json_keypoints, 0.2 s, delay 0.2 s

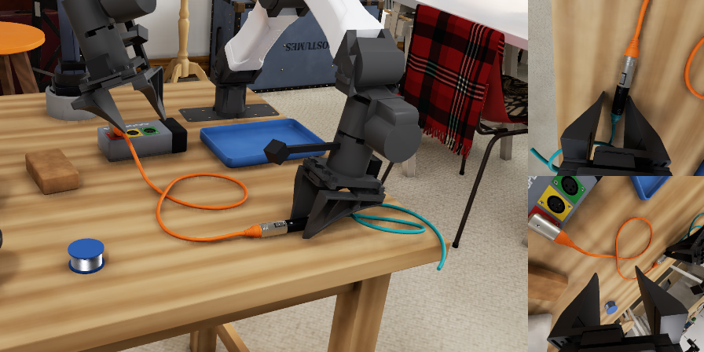R 321 56 109, 28 31 -91, 37 84 40, 61. L 519 239 13, 2 -19 -98, -100 -3 -1, 37. Camera 1212 -160 484, -81 39 -45, 39 92 9
{"right": {"points": [287.8, 19.0, 217.6, 305.9, 22.6, 92.3, 336.3, 90.3, 124.8]}, "left": {"points": [516.9, 262.0, 131.0, 490.5, 237.9, 12.9, 547.5, 239.8, 13.6]}}

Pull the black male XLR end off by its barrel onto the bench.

{"right": {"points": [291.8, 41.4, 198.4, 337.1, 70.9, 85.0, 373.4, 112.4, 134.6]}, "left": {"points": [515.7, 261.9, 130.9, 502.4, 238.2, 13.1, 530.7, 239.1, 13.1]}}
